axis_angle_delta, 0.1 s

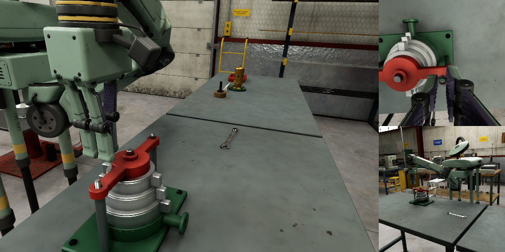R 600 -285 206, 1 0 -100, -9 -100 0, 11. Base. Camera 790 -538 359, -25 89 -38, 96 28 4

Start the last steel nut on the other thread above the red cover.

position: -1.1 -1.2 -0.5; rotation: -0.30 0.38 0.88 1.8; gripper: 0.0
